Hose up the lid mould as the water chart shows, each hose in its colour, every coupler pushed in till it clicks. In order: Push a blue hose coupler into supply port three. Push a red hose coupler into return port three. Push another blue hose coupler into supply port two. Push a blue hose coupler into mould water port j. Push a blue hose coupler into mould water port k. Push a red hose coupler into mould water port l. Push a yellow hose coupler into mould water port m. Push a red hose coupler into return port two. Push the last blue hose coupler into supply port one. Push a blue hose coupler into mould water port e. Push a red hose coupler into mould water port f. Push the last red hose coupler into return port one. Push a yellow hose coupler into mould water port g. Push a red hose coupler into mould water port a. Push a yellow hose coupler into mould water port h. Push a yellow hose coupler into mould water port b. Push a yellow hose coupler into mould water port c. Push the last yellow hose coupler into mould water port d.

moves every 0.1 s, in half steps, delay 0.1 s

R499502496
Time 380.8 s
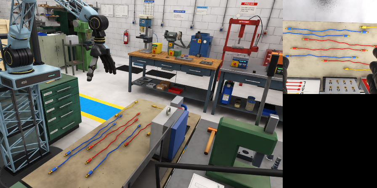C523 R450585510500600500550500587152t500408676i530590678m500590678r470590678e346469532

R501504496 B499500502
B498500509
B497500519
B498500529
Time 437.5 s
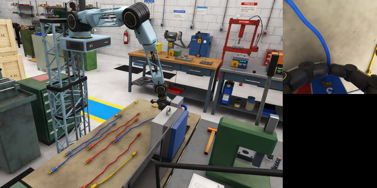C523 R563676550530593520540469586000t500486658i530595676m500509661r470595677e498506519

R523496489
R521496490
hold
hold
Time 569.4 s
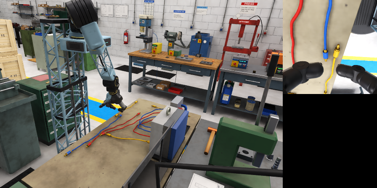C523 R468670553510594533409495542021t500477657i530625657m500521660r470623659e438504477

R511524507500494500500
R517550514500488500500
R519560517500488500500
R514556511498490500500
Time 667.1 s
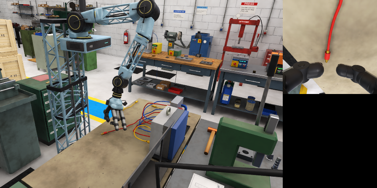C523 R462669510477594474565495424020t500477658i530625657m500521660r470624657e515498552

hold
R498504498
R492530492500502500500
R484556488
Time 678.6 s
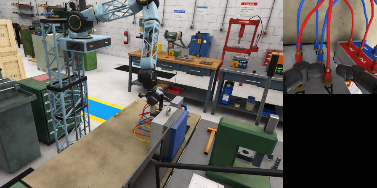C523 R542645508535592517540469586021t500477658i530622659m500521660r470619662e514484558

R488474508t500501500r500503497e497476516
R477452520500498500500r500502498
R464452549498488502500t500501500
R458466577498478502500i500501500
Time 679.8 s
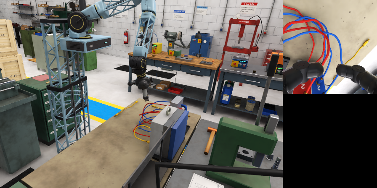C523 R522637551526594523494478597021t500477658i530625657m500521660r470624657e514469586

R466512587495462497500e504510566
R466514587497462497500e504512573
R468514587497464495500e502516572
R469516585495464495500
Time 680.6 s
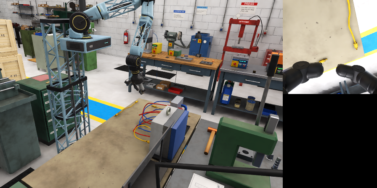C523 R508644590518594528441488579021t500477658i530625657m500521660r470624657e514476618

R467536593497464493500e486546599
R468546589499466494500e487556593
R476562570499470494500
R485576548499474496500
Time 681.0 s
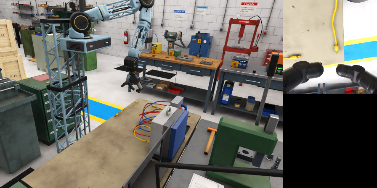C523 R501652610514594531421492561021t500477658i530625657m500521660r470624657e512485639

R494578525501482496500
R500566510501490496500
R502536502500494498500
R500510500
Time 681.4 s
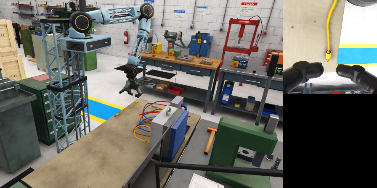C523 R499668617512594532413495548021t500477658i530625657m500521660r470624657e512503647

hold
hold
R508528512
R513556525
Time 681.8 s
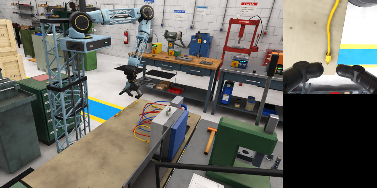C523 R499670617512594532412495547021t500477658i530625657m500521660r470624657e513504647

R511566525
R509562516
R503550507
R500534500
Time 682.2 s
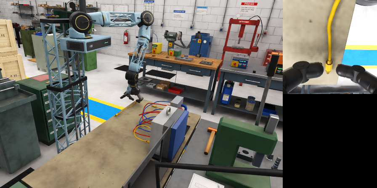C523 R502683622512594533412495547021t500477658i530625657m500521660r470624657e513516649

R500518498
hold
hold
hold
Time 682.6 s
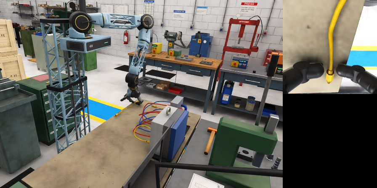C523 R502687622512594532412495547020t500478657i530625657m500521660r470624657e513520649

R497502503
R497500505t500500501m500498500
Rt500503501m500495500
Rt500504501
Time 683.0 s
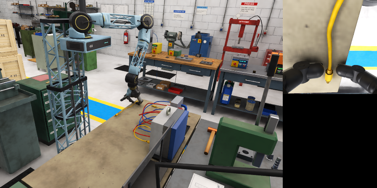C523 R502687623512594532412495547019t500478657i530625657m500520660r470625657e513520650

Rm500495500
Rt500503501m500495500
Rt500503500m500495500
Rt500503500m500495500
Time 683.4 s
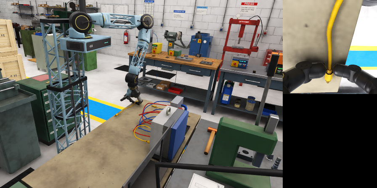C523 R502687623512594532412495547009t500482658i530625657m500514660r470624657e513520650

Rt500504500m500495500
Rm500495500
Rt500504501m500496500
Rt500502499i500499501m500494497r500498501
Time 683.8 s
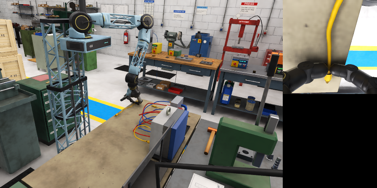C523 R502687623512594532412495547002t500485658i530625657m500510661r470625657e513520650

Rt500506497i500495504m500489494r500493506
Rt500509495i500491508m500484490r500493506
Rt500509495r500492506
Ri500492506r500492506
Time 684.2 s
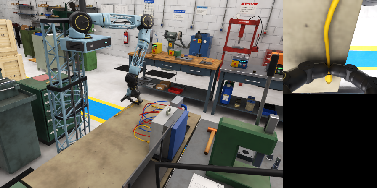C523 R502687623512594532412495547000t500485658i530619662m500509661r470619662e513520650

Ri500492506r500492506
Ri500492506r500492505
R500498502i500492505r500492505
R503478507i500495503r500492505e493480511
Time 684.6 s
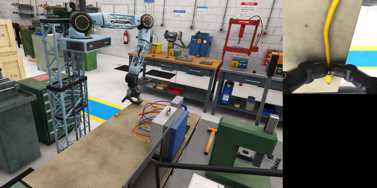C523 R502687623512594532412495547000t500485658i530610669m500509661r470609669e513520650

R508454512t500508496i500498501m500487492r500492505e491454512
R510430519t500505497i500496502m500491495r500492505
R514414521t500505498i500495503m500492496r500494503
R516402520t500505497
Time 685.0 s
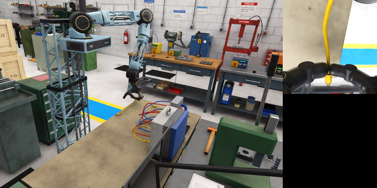C523 R503676626512594532412495548000t500485658i530605672m500508661r470600674e511510652

R517396516t500506497i500496502m500490495
R520394504t500507496i500498501m500489493r500498501
R521396488t500508495m500487492r500497501
R525398471t500509495i500498501m500486491e477390456
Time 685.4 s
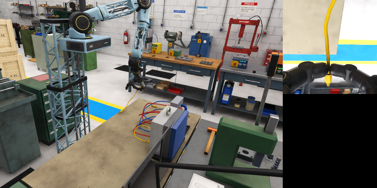C523 R507653628513594532412495548000t500485658i530600674m500508661r470597676e506485651

R526402459t500510495m500485491e477396446
R525408450e477404438
R525412442e476412435
R527416436i500499500e473418437
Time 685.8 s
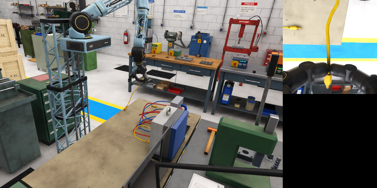C523 R513632619513594532412496548000t500486658i530599675m500508661r470594676e501462640

R525418432e471424438
R523424425e472436441
R518428420i500498501m500484490e475446445
R513436415e479456448
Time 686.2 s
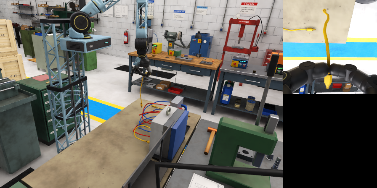C523 R518614603513594532412496548000t500486658i530597675m500508661r470594676e494445626

R506442409e483466449
R497450403e489476448
R492456400e495482448
R486466398e502492447
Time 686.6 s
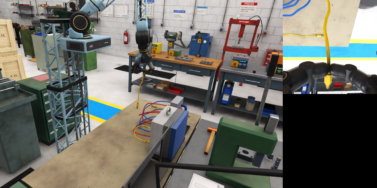C523 R518601582513594532412496548000t500486658i530596676m500508661r470594676e490437615

R482472398
R476478398
R472484395
R468490396
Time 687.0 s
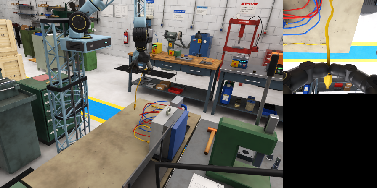C523 R513596560513594532412496548000t500486658i530596676m500508661r470594676e490435602

R468494396
R465498398e518526436
R461502399
R459504399500500500500
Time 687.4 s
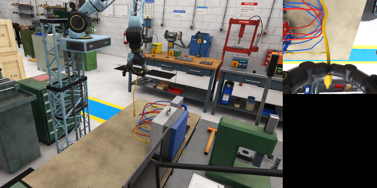C523 R505595537512594532412495548000t500486658i530596676m500508661r470594676e493438588

R460506397
R459510399
R461514399500502500500t500507496i500499500m500488493
R461516401500508502500t500506496m500490494r500499500e511542425
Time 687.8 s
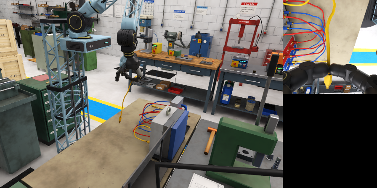C523 R496596515512594533412495547000t500486658i530596676m500508661r470594676e496444571

R463520401499516504500t500505497i500498500m500492495
R466524406499526506500i500499500
R466528413499534506500m500491495r500501500
R470532422501536506500i500501500
